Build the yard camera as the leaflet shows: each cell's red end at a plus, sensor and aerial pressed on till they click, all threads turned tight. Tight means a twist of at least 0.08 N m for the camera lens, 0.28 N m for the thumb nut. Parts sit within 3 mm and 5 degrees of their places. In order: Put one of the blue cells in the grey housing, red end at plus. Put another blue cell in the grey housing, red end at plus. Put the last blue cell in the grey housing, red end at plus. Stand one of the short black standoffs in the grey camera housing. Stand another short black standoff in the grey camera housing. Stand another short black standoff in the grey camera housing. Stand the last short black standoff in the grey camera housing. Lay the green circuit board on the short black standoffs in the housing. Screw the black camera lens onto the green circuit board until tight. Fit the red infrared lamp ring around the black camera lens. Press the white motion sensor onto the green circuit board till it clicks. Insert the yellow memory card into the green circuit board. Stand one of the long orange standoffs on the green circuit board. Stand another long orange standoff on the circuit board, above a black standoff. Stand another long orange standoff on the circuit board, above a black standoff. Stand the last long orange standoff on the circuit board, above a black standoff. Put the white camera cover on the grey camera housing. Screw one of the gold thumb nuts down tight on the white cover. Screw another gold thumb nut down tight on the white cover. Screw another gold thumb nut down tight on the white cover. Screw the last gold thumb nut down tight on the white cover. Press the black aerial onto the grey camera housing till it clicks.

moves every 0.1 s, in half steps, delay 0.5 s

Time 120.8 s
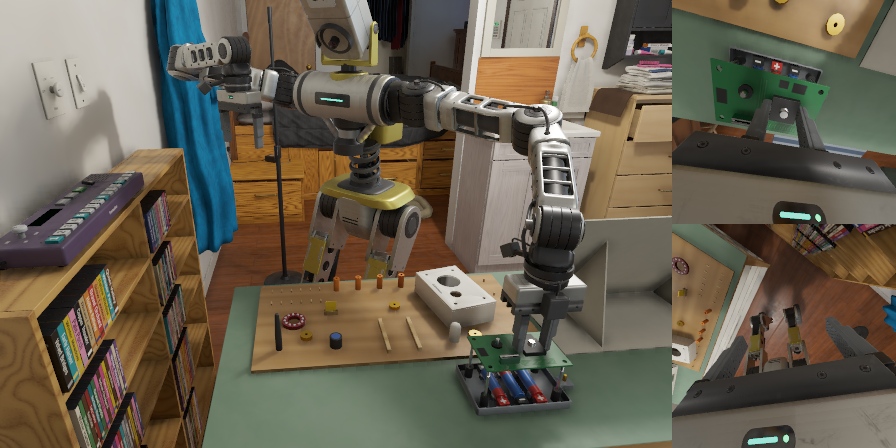C524 R442565518500600500422500562110e394520571 L582623394500600500599500510035e599546461

L500512500
L500528500
L500538500
L500540500
L500534500
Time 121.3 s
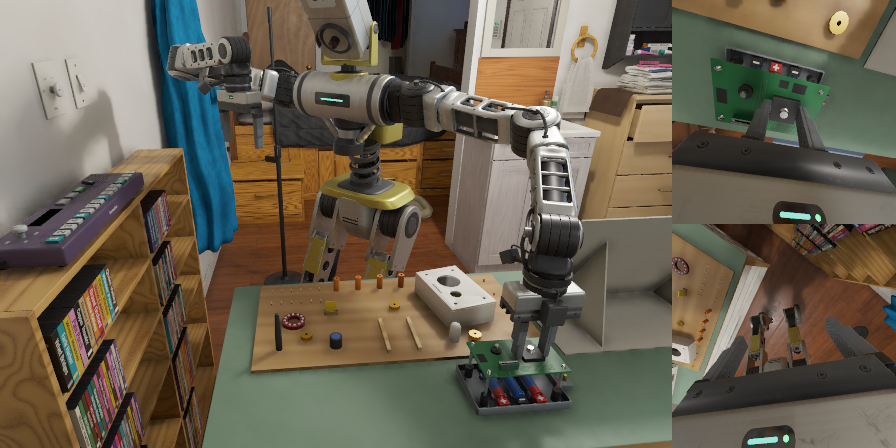C524 R442565518500600500422500562110e394520571 L582625394500600500599500510035e598546460

L500526500
L500514500
hold
hold
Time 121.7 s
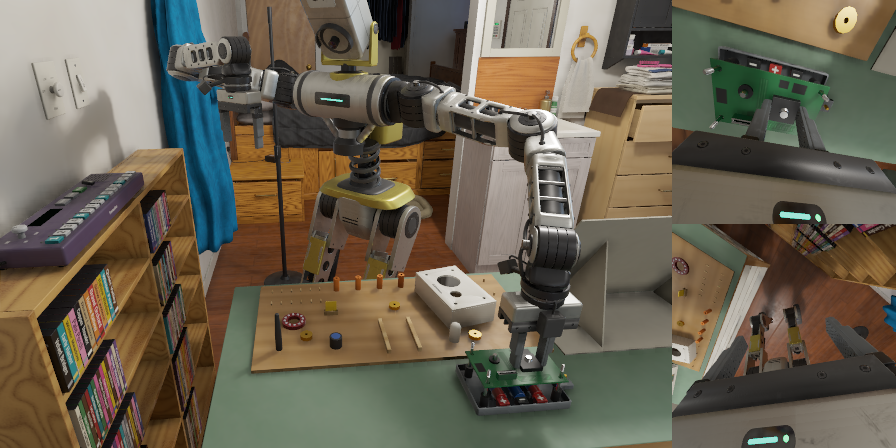C524 R442565518500600500422500562110e394520571 L582633394500600500599500511035e596549459

L500502500
L500502500500500500510
hold
hold
